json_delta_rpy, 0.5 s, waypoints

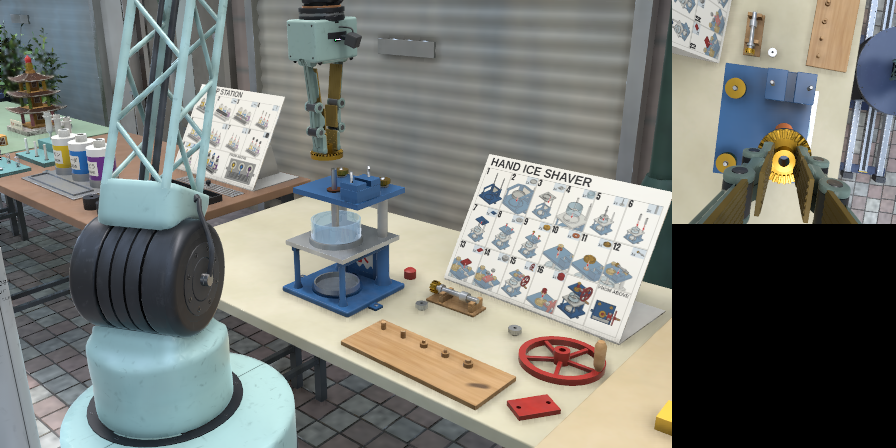R 323 -611 344, -1 0 -100, 1 100 0, 25. Base. Camera -679 415 686, 65 -68 -35, -73 -68 -3

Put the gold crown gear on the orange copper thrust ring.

{"arm": {"position": {"x": -15.1, "y": -2.5, "z": -14.2}, "rotation": {"roll": 0.0, "pitch": -0.5, "yaw": -0.1}, "grip": 0.00}, "base": {"forward": -0.1, "left": 0.0, "turn_left": 0.0}}
